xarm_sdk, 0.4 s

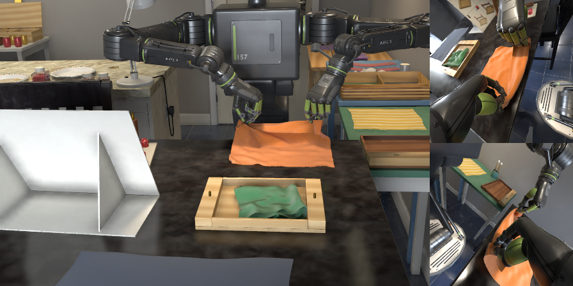R 325 -8 984, -7 0 -100, -19 98 2, 0, tips 17 35 123, 24 46 124, 5 40 121, -10 43 56, -22 42 51. L 317 194 988, -24 0 -97, -73 66 18, 0, tips 17 -57 119, 24 -64 125, 4 -33 117, -10 -43 56, -22 -42 51. Base. Camera 1834 127 1482, -92 -15 -35, -14 99 -4
right.set_servo_cartesian([325.5, -7.6, 983.6, 179.1, -4.1, -169.2])
right.set_gripper_position(0)
right.move_thumb(17.4, 34.9, 122.6)
right.move_index(23.9, 46.3, 124.4)
right.move_middle(5.2, 40.1, 121.4)
right.move_ring(-10.1, 42.7, 56.0)
right.move_little(-21.7, 41.7, 51.1)
left.set_servo_cartesian([316.7, 193.9, 987.6, 169.7, -9.2, -130.2])
left.set_gripper_position(0)
left.move_thumb(16.6, -56.8, 118.9)
left.move_index(24.0, -64.5, 124.9)
left.move_middle(4.1, -32.6, 116.6)
left.move_ring(-9.9, -42.6, 56.1)
left.move_little(-21.7, -41.7, 51.3)
base.move(0.0, 0.0, 0.0)

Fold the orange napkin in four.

right.set_servo_cartesian([334.4, -7.5, 989.2, 179.2, -3.1, -168.3])
right.set_gripper_position(1)
right.move_thumb(19.3, 62.0, 109.9)
right.move_index(18.1, 31.2, 116.6)
right.move_middle(4.1, 31.1, 115.4)
right.move_ring(-10.5, 42.3, 56.4)
right.move_little(-21.3, 41.5, 51.3)
left.set_servo_cartesian([331.4, 194.7, 1001.0, 171.9, -6.9, -127.7])
left.move_thumb(19.1, -74.4, 107.8)
left.move_index(21.4, -49.9, 120.0)
left.move_middle(4.3, -31.9, 116.3)
left.move_ring(-10.0, -42.1, 56.3)
left.move_little(-20.8, -40.9, 51.2)
base.move(0.1, 0.0, 0.0)
